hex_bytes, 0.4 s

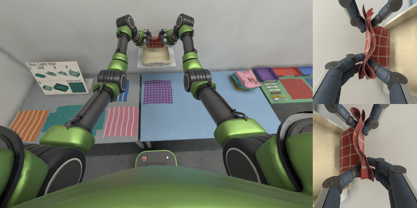R 35 470 804, -54 40 74, -1 -89 46, 1, tips 0 -8 144, 12 9 146, -12 9 146. L -54 469 798, 49 39 78, 2 89 -46, 0, tips 0 9 144, 12 -8 146, -12 -9 145. Base. Camera 1672, 0 88 47, 100 0 0

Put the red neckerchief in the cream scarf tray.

7CA7D985B7FA8037F2FFF8008008008008008008008008007CF83085D800800800FFF800800800800800800800800800800800800
